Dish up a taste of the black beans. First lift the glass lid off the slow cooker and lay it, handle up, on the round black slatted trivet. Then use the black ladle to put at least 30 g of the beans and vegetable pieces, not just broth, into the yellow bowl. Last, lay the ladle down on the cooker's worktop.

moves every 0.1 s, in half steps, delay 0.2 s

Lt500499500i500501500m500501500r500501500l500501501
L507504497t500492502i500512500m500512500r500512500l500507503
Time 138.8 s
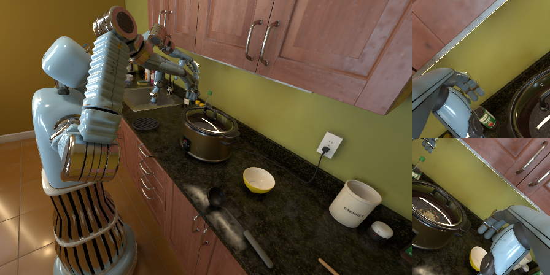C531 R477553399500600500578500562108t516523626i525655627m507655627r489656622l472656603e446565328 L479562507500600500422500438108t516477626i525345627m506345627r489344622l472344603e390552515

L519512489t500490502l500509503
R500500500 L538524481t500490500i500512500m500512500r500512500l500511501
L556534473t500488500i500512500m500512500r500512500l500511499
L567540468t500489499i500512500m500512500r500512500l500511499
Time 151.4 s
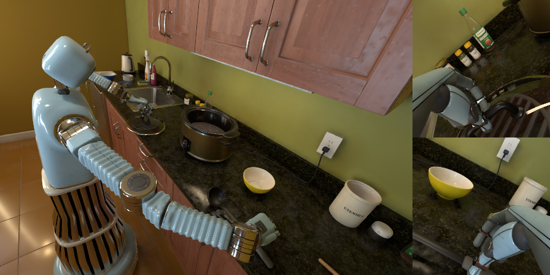C531 R558649349487597518581500559039t516561628i525616627m506617627r489618622l472620606e466601339 L411641538500600500422500438009t517424627i524398627m506398627r489400623l472399606e309575529

R499498498m500501500
hold
R500500500t500501500i500499500r500499500l500499500 L499502498t500488496i499508498m500504498r500502500
R500508500500502500500i500499500m500499500 Lt500496499i500503500m500501500r500501500
R501516497500504500500m500499500r500498500l500498500 L497502499t500502500i500499500m500499500r500499500l500499500
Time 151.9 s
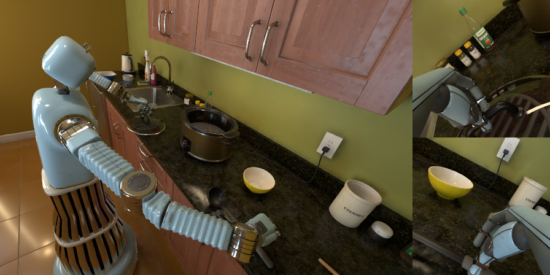C531 R558649349487597518581500559039t516562627i525617627m506617627r489618622l472620606e466601340 L411641538500600500422500438009t517424627i524398627m506398627r489400623l472399606e309575529

R502516499t500503500i500499500 Lt500502500i500497500m500497500r500496500l500496500
R502516499500502500500t500499500i500499500 Lt500504501i500495500m500495500r500495500l500494500
R502516499t500502500i500498500m500499500 Lt500513500i500485500m500486500r500482500l501487500
R500514500t500503500i500498500 L500500500t500515499m500486500r500487500l501487500
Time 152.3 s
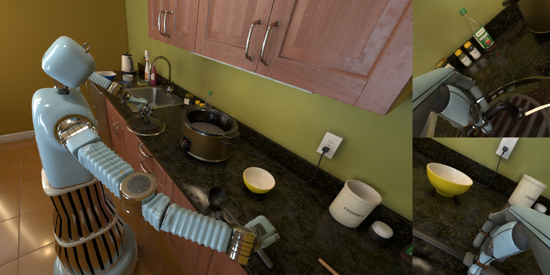C531 R558652349487597519582500557037t516563627i525616627m506616627r489616622l472618606e466602339 L411641538500600500422500438013t517426627i524396627m506397627r489398623l472398606e309575529

R500508500m500499500 Lt500511500i500491500r500489500l500487499
Rt500499500i500501500m500499500 L500496500t499500500i500502500m500501500r500501500l500495500
Ri500501500 L500480500t499506501i500498500m500497500r500496500l500493500
Rt500501502i500495500m500495500r500495500l500495500 L500458500t500506499
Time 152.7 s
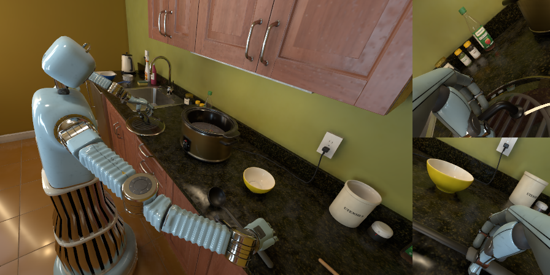C531 R558655349487597519582500557033t516566627i525614627m506615627r489616622l472618606e466604341 L411642538500600500422500438041t516439627i525382627m506382627r489383623l473383606e309575529

Rt500504501i500495500 L502430499t501501498
Rt500504500i500495500m500495500r500495500l500495500 L507408497500504500500t501498499
Rt500507498i500495500m500495500r500495500l500495500 L520402491500512500500
R498500501t500507498i500495500m500495500r500495500l500495500 L536404487500520500500
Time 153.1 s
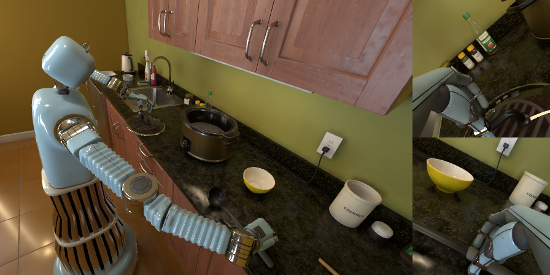C531 R558655349487597519582500557028t516567629i525610627m506611628r489612622l472614606e466604341 L412633538500600500422500438048t516445628i525380627m506380627r489379623l473376606e308572527

Ri500495500m500495500r500495500l500495500 L549410483500528500500
Rt500500501i500499500m500500499r499500500l500495500 L557414480500532500500e545502524
Rt500501500i500499499m500500499r500499500 L558416479500532500500
Rt500502499i500499499 L560416478500534500500
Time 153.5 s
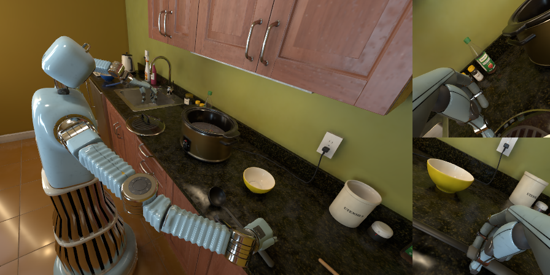C531 R558655349487597518582500557019t516571627i525606628m506607628r489607623l472608606e466604340 L419611535500600500414500450045t516442627i525380627m506379627r489379623l473376606e311570528

Rt500503499i500498499m500499500l501498500 L560418478499534498500
L560416478499534498500
Ri499497500m500499500 L558416477502534499500
L558418479502532499500
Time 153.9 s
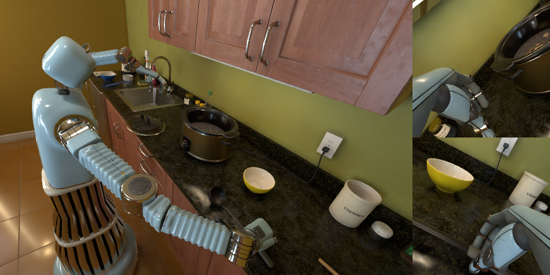C531 R558655349487597518582500557019t516571627i525606627m506607627r489607623l472605606e466604340 L432592530500600500404499474045t516442627i525380627m506379627r489379623l473376606e326571534

Rm500499500 L558420479499532498500
Ri500498500 L552426479499530498500
L539444485501520497500
L525464491502512499500
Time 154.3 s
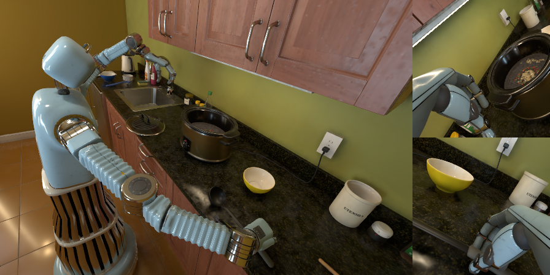C531 R558655349487597518582500557018t516571628i524605627m506606627r489607623l473604606e466604340 L446574525499600499400499500045t516442627i525380627m506379627r489379623l473376606e346568537

L510484498
hold
L498500501499500498500
R499498498
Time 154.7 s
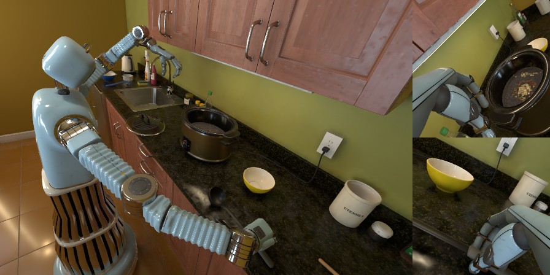C531 R558655349487597519582500557018t516571628i525606627m506606627r489607623l473604606e466604340 L452565523499600500401499511045t516442627i525380627m506379627r489379623l473376606e357565535

hold
hold
hold
hold
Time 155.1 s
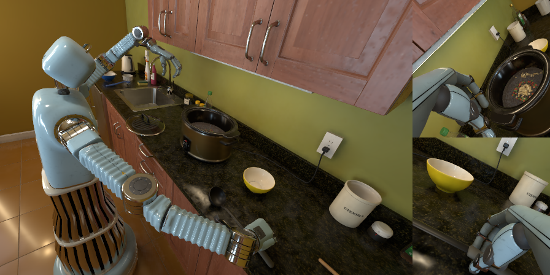C531 R558655349487597519582500557018t516571628i525606627m506606627r489607623l473604606e466604340 L452565523500600500401500511045t516442627i525380627m506379627r489379623l473376606e357565535

L499500503
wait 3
Rt500502500i500499500
Rt499500500i500499500r500499500
Rt500498499i500502500m500502500r500502500l500502500
